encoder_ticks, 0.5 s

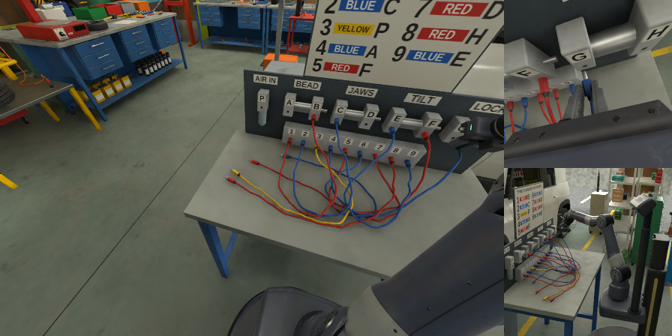R joints 33 34 55 20 63 -38, 616 -285 174, 57 -1 -82, -1 -100 0, 16. Torso joints 325. Base. Camera 17 176 531, 66 20 -73, 29 -96 0
2429,2431,2674,2281,2759,1616,16,325,0,0,2048

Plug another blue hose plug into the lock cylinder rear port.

2421,2464,2622,2273,2775,1633,0,325,0,0,2048
